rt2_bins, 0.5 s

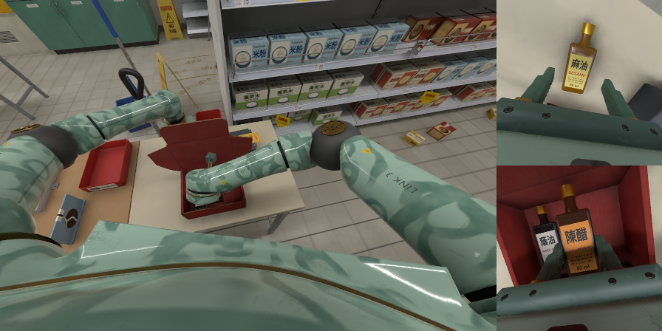R 319 156 899, 34 12 -93, 33 -95 0, 50. L 504 315 896, 1 0 -100, 53 -85 0, 76. Base. Camera 105 9 1451, 51 6 -86, 13 -99 0

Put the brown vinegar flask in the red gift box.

0 127 131 88 128 128 128 163 127 128 87 128 128 126 80 128 128 128
